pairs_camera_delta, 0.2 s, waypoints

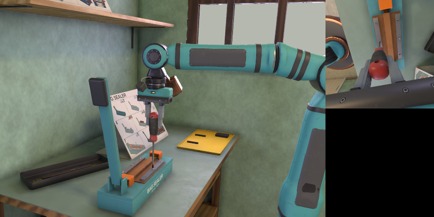R -29 47 1041, -4 98 21, -95 -10 28, 31. Camera 1305, 3 -98 -21

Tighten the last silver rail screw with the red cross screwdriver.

position x=+0 y=+3 z=+0 rotation rx=-1.1 ry=+32.8 rz=+6.9 grip=-9
